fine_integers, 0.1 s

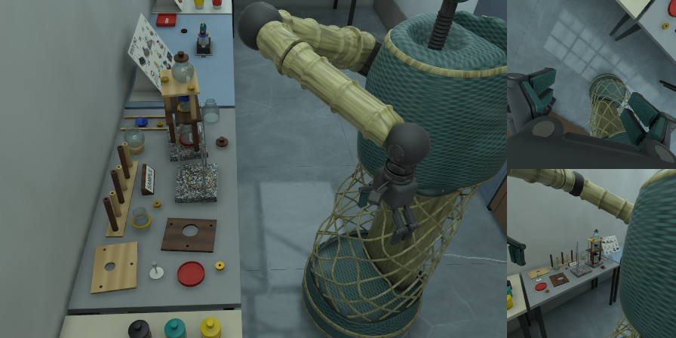R 429 336 1193, 0 3 -100, -1 -100 -3, 112. Base. Camera 993 786 1972, -32 -65 -69, -91 42 2
42924,33638,119292,-31077,162,-61,11190,0,0,0

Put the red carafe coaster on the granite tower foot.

43369,34456,117905,-30595,439,-134,11194,-1,0,-1
